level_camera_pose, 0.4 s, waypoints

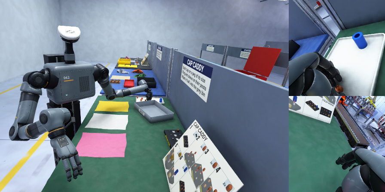R -277 535 581, 0 100 0, 74 0 -67, 96, tips 17 -13 122, 29 106 123, 6 107 125, -18 107 121. L 87 642 1723, 1 100 1, -57 1 -82, 22, tips 17 -28 124, 25 -66 124, 6 -66 125, -13 -41 67. Base. Camera 665, 2 33 94, 100 -6 0
R431634395500600500574500433096t500500500i500500500m500500500r500500500 L522661681501600501443501418022t500500500i500500500m500500500r500500500 B500500500

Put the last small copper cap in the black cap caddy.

L522661681501600501443501418016t500496500i500503500m500504500
